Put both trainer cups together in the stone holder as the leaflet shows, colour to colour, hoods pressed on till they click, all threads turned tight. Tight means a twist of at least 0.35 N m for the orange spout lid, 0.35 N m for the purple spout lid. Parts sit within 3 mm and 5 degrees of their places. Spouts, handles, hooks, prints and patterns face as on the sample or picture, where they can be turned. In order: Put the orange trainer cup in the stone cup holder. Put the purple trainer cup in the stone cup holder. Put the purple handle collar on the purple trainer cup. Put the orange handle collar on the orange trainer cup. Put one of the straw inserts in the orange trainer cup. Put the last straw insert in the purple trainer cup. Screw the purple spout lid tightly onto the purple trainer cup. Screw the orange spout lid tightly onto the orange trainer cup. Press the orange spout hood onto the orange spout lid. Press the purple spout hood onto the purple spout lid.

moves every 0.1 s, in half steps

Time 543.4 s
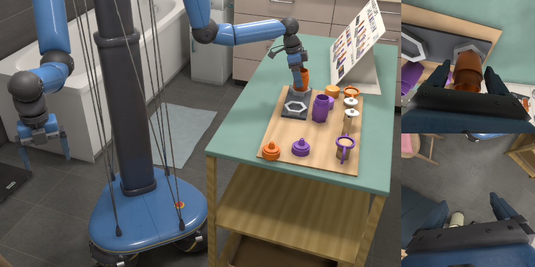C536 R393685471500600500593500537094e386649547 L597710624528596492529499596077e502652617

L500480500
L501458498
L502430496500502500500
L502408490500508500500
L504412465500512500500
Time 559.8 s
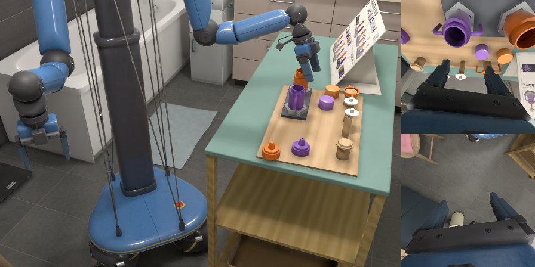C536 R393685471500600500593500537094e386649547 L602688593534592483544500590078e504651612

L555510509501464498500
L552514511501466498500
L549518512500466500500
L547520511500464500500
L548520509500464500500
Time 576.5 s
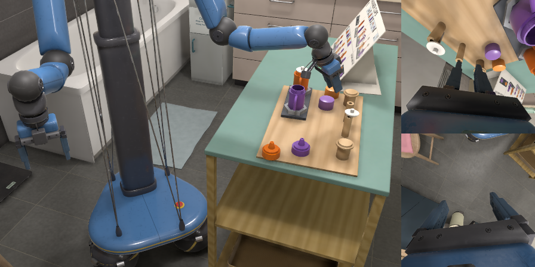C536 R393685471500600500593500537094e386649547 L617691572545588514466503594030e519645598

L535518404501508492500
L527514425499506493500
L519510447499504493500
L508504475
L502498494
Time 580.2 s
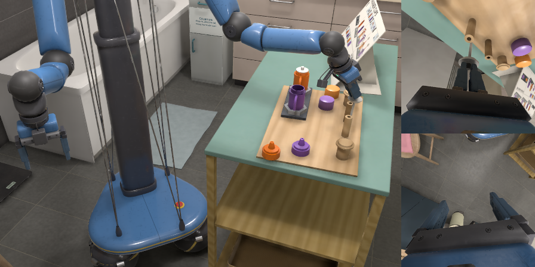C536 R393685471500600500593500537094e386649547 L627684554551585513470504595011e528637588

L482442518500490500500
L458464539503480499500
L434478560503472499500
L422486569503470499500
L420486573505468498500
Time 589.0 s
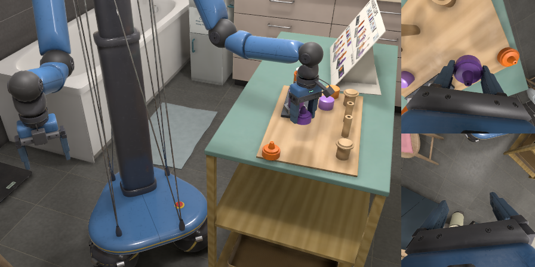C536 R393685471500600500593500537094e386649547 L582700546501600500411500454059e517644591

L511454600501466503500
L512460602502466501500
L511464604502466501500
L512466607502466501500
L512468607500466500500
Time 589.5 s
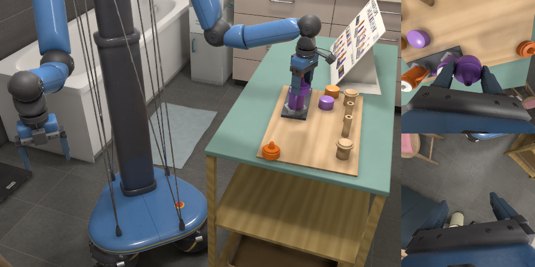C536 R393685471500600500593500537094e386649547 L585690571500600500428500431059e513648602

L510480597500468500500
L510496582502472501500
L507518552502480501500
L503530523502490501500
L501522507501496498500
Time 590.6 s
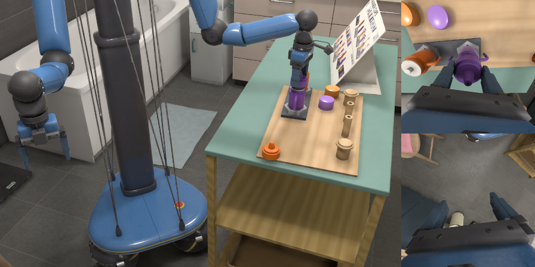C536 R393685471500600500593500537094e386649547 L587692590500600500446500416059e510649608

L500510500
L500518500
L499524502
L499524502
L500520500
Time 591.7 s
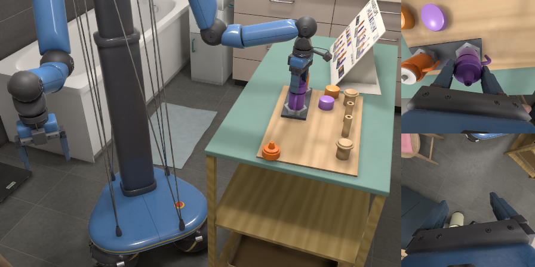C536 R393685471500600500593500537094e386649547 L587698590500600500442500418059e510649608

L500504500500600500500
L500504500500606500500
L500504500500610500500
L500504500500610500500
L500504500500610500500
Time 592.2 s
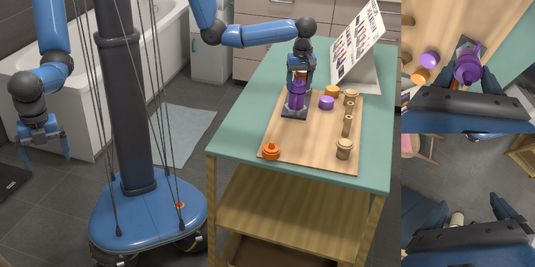C536 R393685471500600500593500537094e386649547 L587698590500600500401500512059e510649608

L502504501500610500500
L502504501500610500500
L502504501500610500500
L502504501500610500500
L502504501500610500500
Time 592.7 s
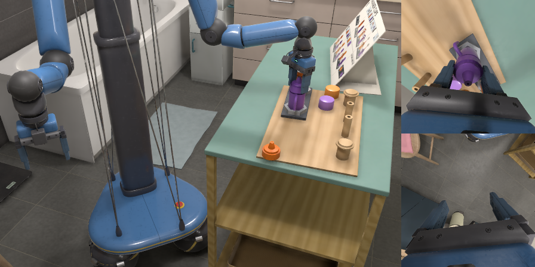C536 R393685471500600500593500537094e386649547 L587699590500600500460500592059e510649608

L502504501500610500500
L502504501500610500500
L502504501500610500500
L500504500500610500500
L500504500500610500500
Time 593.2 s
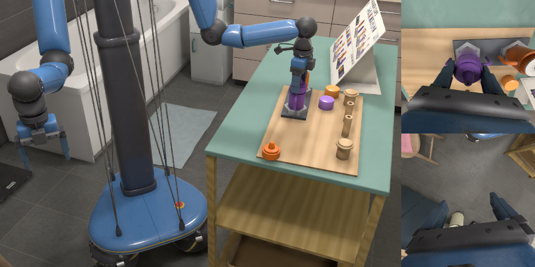C536 R393685471500600500593500537094e386649547 L587699590500600500550500586059e510649608

L500504500500610500500
L500504500500610500500
L500504500500610500500
L501504498500612500500
L501502498500610500500
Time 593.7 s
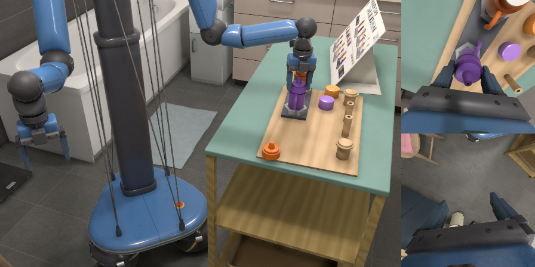C536 R393685471500600500593500537094e386649547 L587699590500600500599500489059e510649608

L500502500500610500500
L500502500500610500500
L500502500500610500500
L500502500500610500500
L500502500500604500500
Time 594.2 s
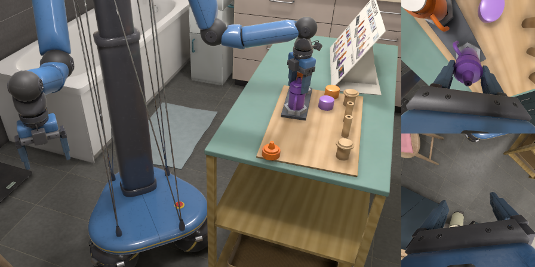C536 R393685471500600500593500537094e386649547 L587699590500600500541500409059e510649608

L500502500500590500500
L500502500500554500500
hold
L500502500500502500500
hold
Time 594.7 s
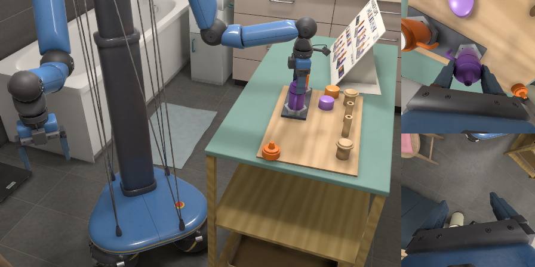C536 R393685471500600500593500537094e386649547 L587699590500600500498500400059e510649608

L500502500500500500510
L500502500500500500508
hold
hold
L500500500500490500500
L500498500500452500500
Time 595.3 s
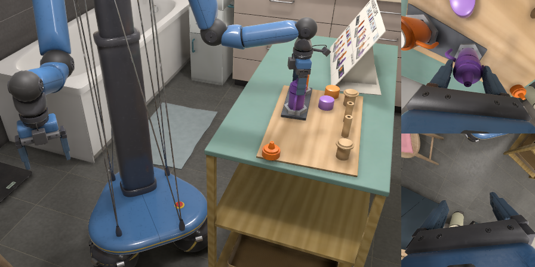C536 R393685471500600500593500537094e386649547 L587699590500600500506500400067e510649608

L500498500500412500500
L500498500500396500500
L500500500500392500500
L500500500500392500500
L500500500500392500500
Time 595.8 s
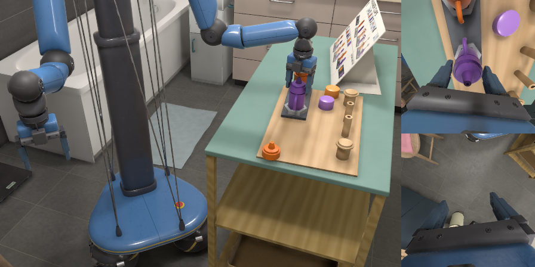C536 R393685471500600500593500537094e386649547 L587699589500600500587500451067e510649608

L499500502500390500500
L499498502500390500500
L500498500500392500500
L500500500500392500500
L500500500500392500500
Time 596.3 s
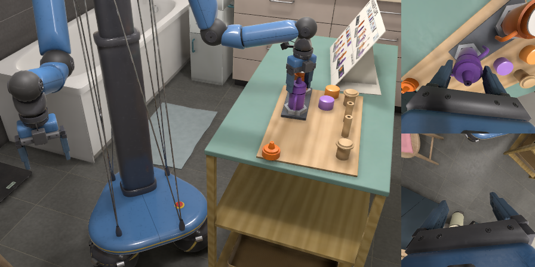C536 R393685471500600500593500537094e386649547 L587699590500600500586500551067e510649608

L500500500500392500500
L500498500500392500500
L499498502500390500500
L499500502500390500500
L500500500500392500500
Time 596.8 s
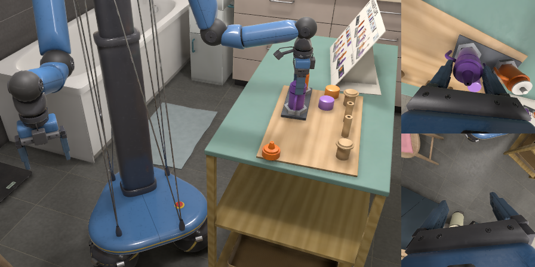C536 R393685471500600500593500537094e386649547 L587699590500600500510500600067e509649608

L500500500500392500500
L500498500500392500500
L500498500500392500500
L500498500500392500500
L500500500500392500500
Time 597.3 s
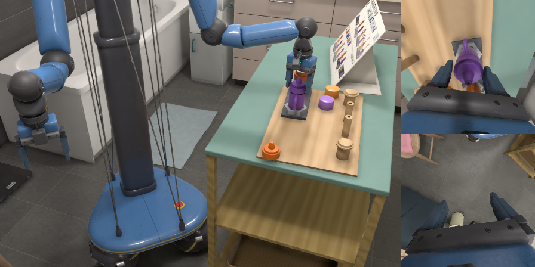C536 R393685471500600500593500537094e386649547 L587699590500600500419500559067e510649608

L500500500500390500500
L500500500500392500500
L500500500501392498500
L500498500501392498500
L498498499498390499500
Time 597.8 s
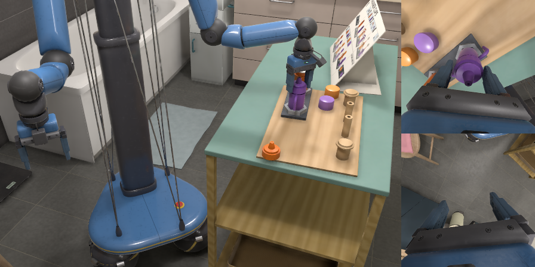C536 R393685471500600500593500537094e386649547 L587699590500600500413500451067e510649608

L498500499498390499500
L499500502500400500500
L500498500500438500500
L500500500500478500500
L500500500
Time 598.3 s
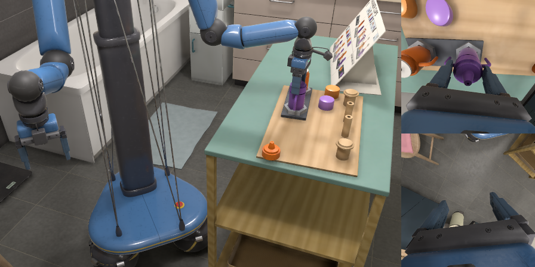C536 R393685471500600500593500537094e386649547 L587699590500600500456500410067e509649608

hold
hold
hold
L500500500500500500489
hold
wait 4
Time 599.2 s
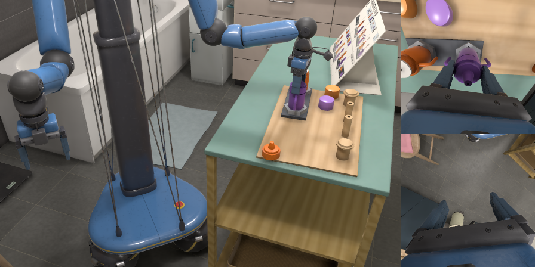C536 R393685471500600500593500537094e386649547 L587699590500600500456500410060e509649608

L499498502500526500500
L499500502500570500496
L500500500500598500500
L500500500500608500500
L502500501500608500500
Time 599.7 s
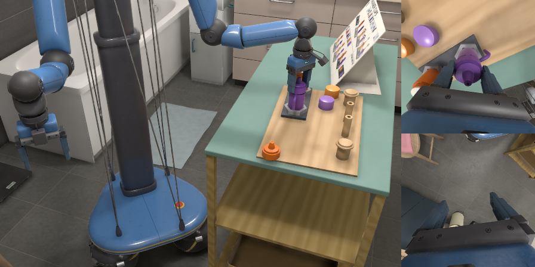C536 R393685471500600500593500537094e386649547 L587699589500600500410500457059e509649608

L501500503500608500500
L501500503501608498500
L501500503501608498500
L502500501501610498500
L502500501501610498500
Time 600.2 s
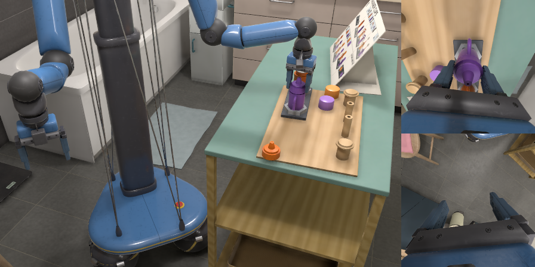C536 R393685471500600500593500537094e386649547 L587699590500600499417500556059e509649608

L502500501501608498500
L502500501501608498500
L502500501501608498500
L502500501501608498500
L502500501501608498500
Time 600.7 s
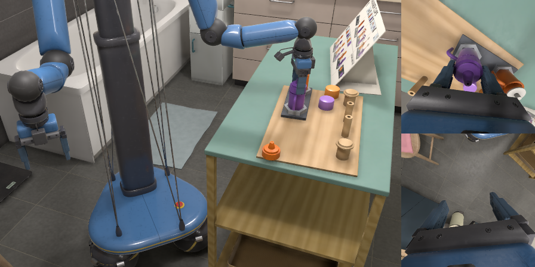C536 R393685471500600500593500537094e386649547 L586699590500600500496500600059e509649608

L502500501501610498500
L502500501501610498500
L502500501500608500500
L503500499500608500500
L502500501501608498500
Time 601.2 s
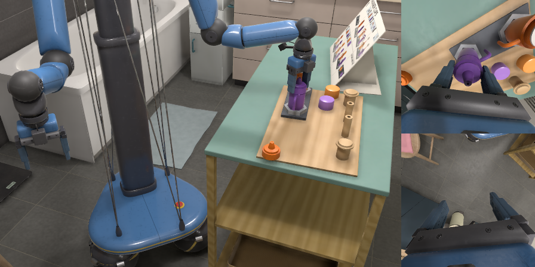C536 R393685471500600500593500537094e386649547 L587699590499600500589501545059e510649608

L502500501499610497500
L502500501498610499500
L501500498501608498500
L500500500501608498500
L500500500500610500500
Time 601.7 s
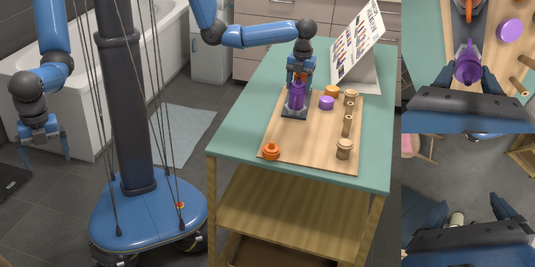C536 R393685471500600500593500537094e386649547 L587700590500600500584501446059e510649608

L500500500500610500500
L500500500500608500500
L500500500498608499500
L500500500498584499500
L500500500500540500500
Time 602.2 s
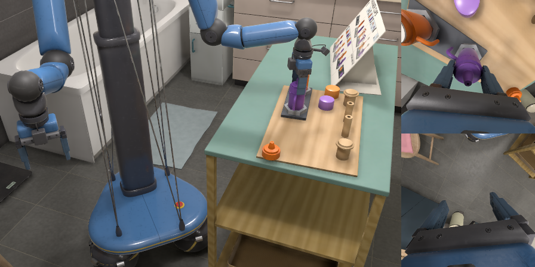C536 R393685471500600500593500537094e386649547 L587700590500600500508500400059e510649608

hold
hold
L500498500500500500510
L500498500500500500508
hold
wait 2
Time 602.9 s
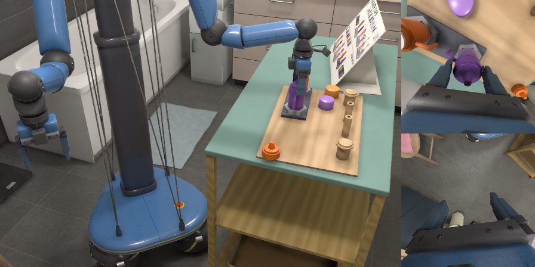C536 R393685471500600500593500537094e386649547 L587700589500600500498500400068e510649608

L499500502
L499500502500492500500
L500500500500454500500
L500500500500412500500
L500500500500394500500
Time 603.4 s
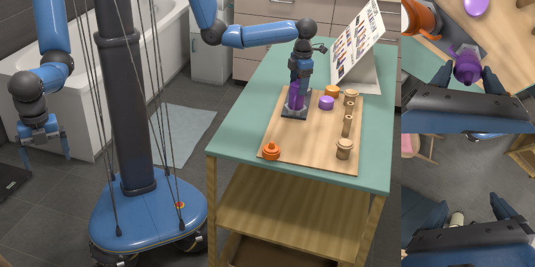C536 R393685471500600500593500537094e386649547 L587700590500600500533500406067e510649608

L500500500500392500500
L500500500500392500500
L500500500500392500500
L500500500500392500500
L499500502500390500500
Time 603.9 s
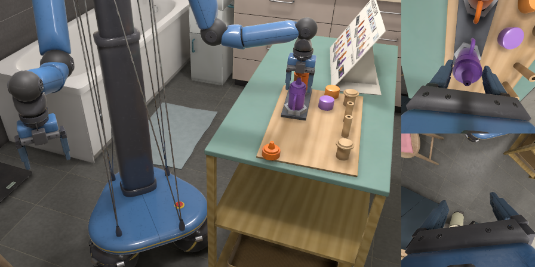C536 R393685471500600500593500537094e386649547 L587700590500600500598500480067e510649608

L499498502500390500500
L500498500500392500500
L500500500500392500500
L500500500500392500500
L500500500500392500500
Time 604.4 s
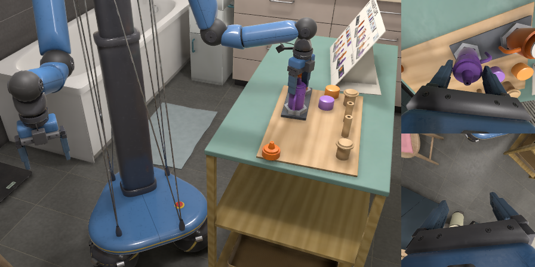C536 R393685471500600500593500537094e386649547 L587700590500600500574500568067e509649608

L500500500500392500500
L500500500500392500500
L500498500500390500500
L500498500500392500500
L499500502500392500500
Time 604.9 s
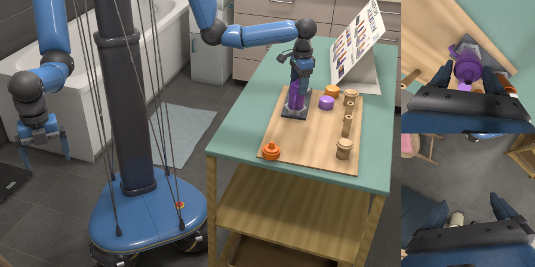C536 R393685471500600500593500537094e386649547 L587700590500600500479500598067e510649608

L499500502500392500500
L500500500500390500500
L500500500500390500500
L500500500500392500500
L500498500498392499500
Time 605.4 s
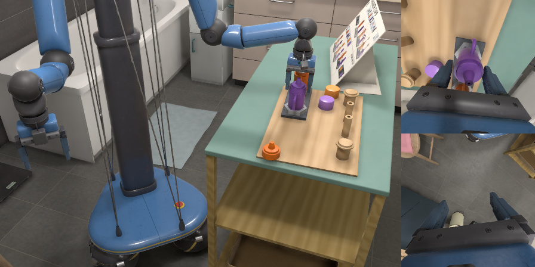C536 R393685471500600500593500537094e386649547 L587700590500600500402500521067e510649608

L500498500500392500500
L498500499500392500500
L498500499501392498500
L500500500500392500500
L500498500500398500500
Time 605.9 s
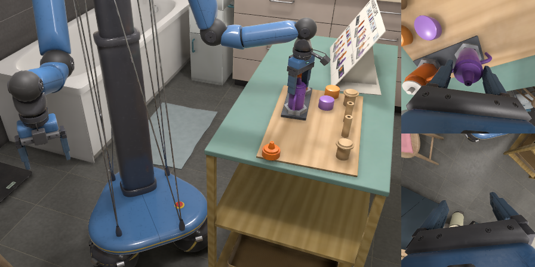C536 R393685471500600500593500537094e386649547 L587700590500600500432500426067e509649608

L500498500500436500500
L500500500
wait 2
L500500500500500500460
L500500500500500500460
L500500500500500500460
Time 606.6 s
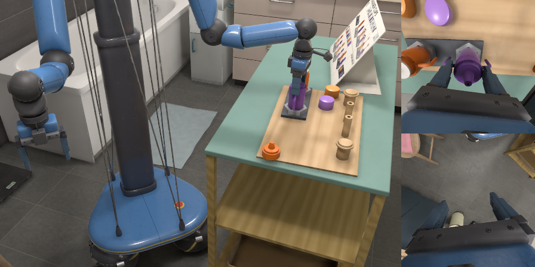C536 R393685471500600500593500537094e386649547 L587700590500600500456500410067e510649608

hold
hold
L499498502500500500490
L499498502500508500490
L499500502500544500490
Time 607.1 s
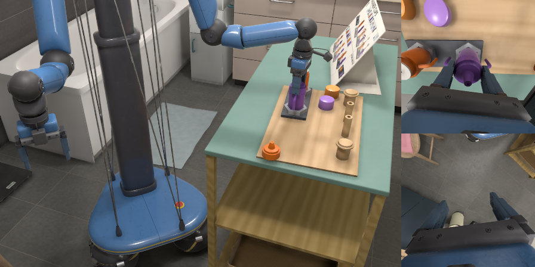C536 R393685471500600500593500537094e386649547 L587700590500600500449500414059e510649608

L499500502500582500500
L499500502500600500500
L499500502500606500500
L499500502501608498500
L499500502503608499500
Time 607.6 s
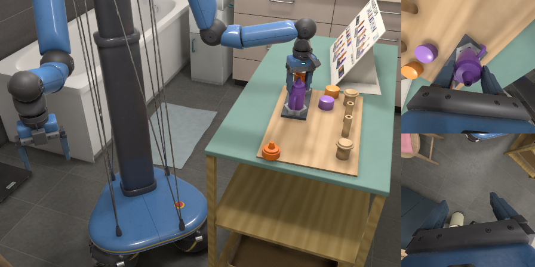C536 R393685471500600500593500537094e386649547 L587700589500600499400500494059e509650609

L502500501502608501500
L501500503502610501500
L501500503501610498500
L501500503501608498500
L502500501501604498500
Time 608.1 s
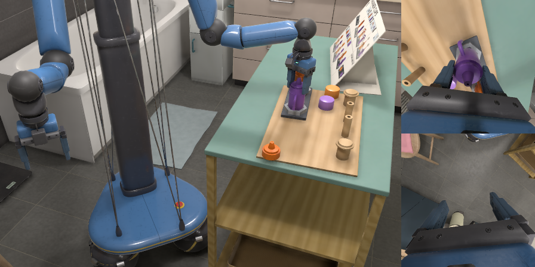C536 R393685471500600500593500537094e386649547 L586700589500600499444501583059e509650609

L504502502503598499500
L504514502503574499500
L504528502501552498500
L504530502501552498500
L504530502500558500500
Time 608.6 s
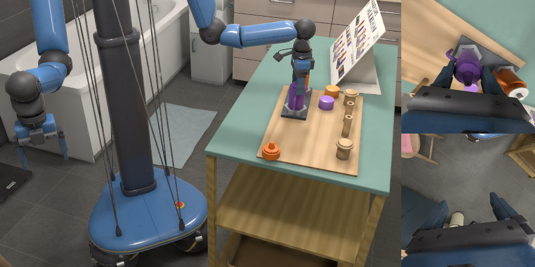C536 R392685471501600500593499537094e386649547 L586700590500600499506501600059e510649608

L504530502502554501500
L504530502502542501500
L504530502502522501500
hold
hold
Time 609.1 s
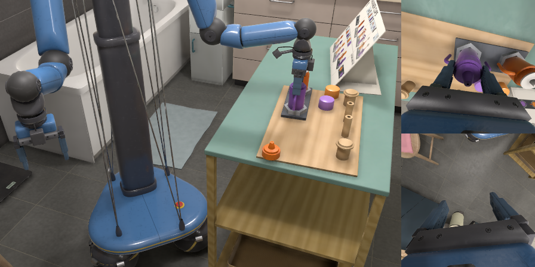C536 R392685471501600500593499537094e386649547 L586700590500600499531501595059e510649608

L504530500500500500500
hold
hold
L504530502502522501500
L504530502502540501500
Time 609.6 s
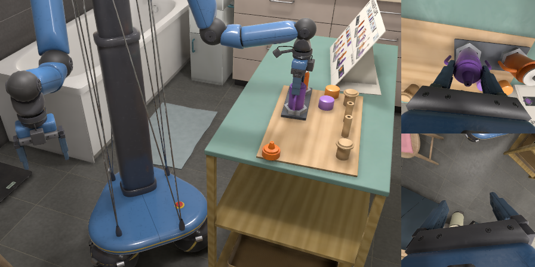C536 R392685471500600500593499537094e386649547 L586700590500600499542501591059e510649608

L504530502500528500500
hold
hold
L504516500502502501500
L504502500502500501500
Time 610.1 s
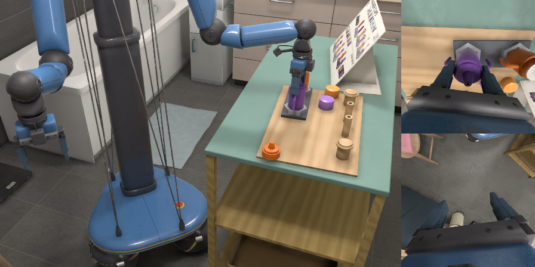C536 R393685471500600500593500537094e386649547 L586700590500600499547501588059e510649608

L504500500500492500500
L502500501501486498500
hold
hold
L502500501501498498500
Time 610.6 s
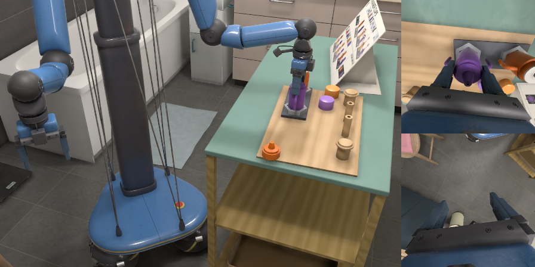C536 R393685471500600500593500537094e386649547 L587700590500600500542500591059e509650608

hold
L503500499500498500519
hold
hold
hold
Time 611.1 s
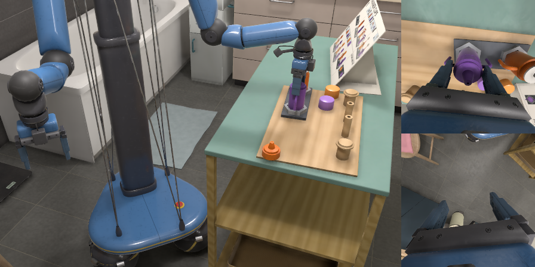C536 R393685471500600500593500537094e386649547 L587700590500600500541500591075e510649608

hold
hold
L499498502
L499480502
L498456499500494500500
L491430490498484495500
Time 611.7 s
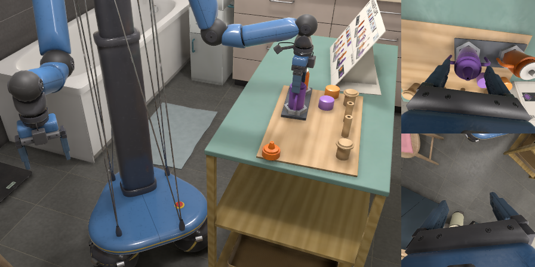C536 R393685471500600500593500537094e386649547 L587695590500600500539500592078e510649608

L481418477497476492500
L463438459496474494500
L448472442497474497500
L438508429500472504500
L434532425503472510500
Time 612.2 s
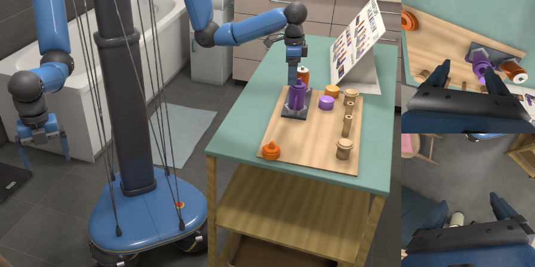C536 R393685471500600500593500537094e386649547 L578683579505600498518501598078e504651606

L438544420501472507500
L446548417500470504500
L453546414498470504500
L459546410499470502500
L465546406500470500500
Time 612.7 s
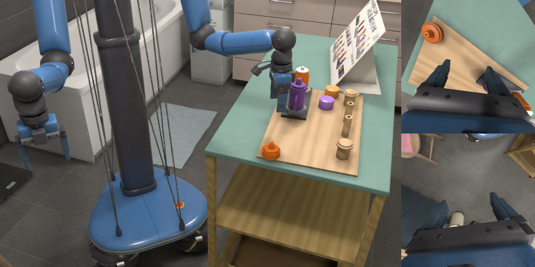C536 R393685471500600500593500537094e386649547 L562695556500600500490500599078e500651602

L473546402498470499500
L478546402497472501500
L482544406497472501500
L488534424498478499500
L491522449498484499500
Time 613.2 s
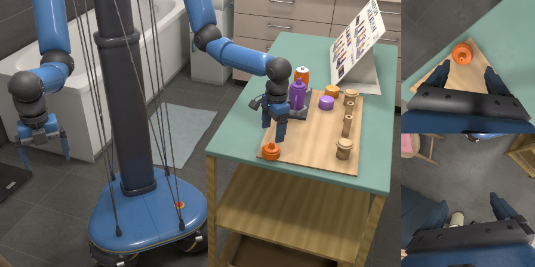C536 R393685471500600500593500537094e386649547 L556708528500600501462499592078e504647590

L495510474
L499502493
L500500500
hold
L500502500
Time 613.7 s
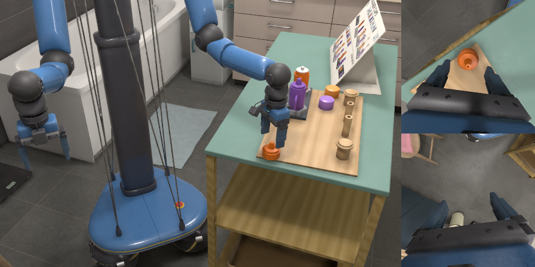C536 R393685471500600500593500537094e386649547 L555709525500600500459500591078e505647588

L500516500
L500532500
L500546500
L499554502
L499546502
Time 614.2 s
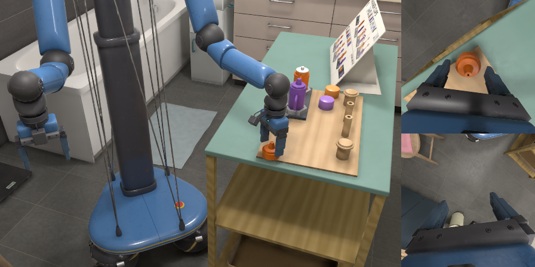C536 R393685471500600500593500537094e386649547 L555718525500600500459500591078e506646587

L500532500
L500516500
hold
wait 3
L500500500500500500479
hold
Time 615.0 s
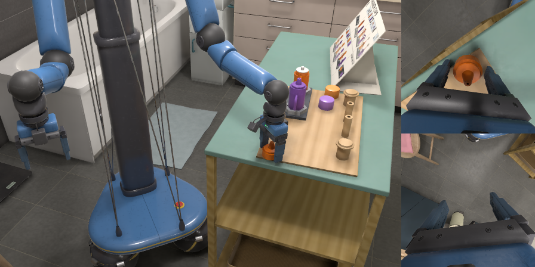C536 R393685471500600500593500537094e386649547 L555724525500600500459500591078e506646586

hold
L500498500
hold
hold
L500488500500498500496
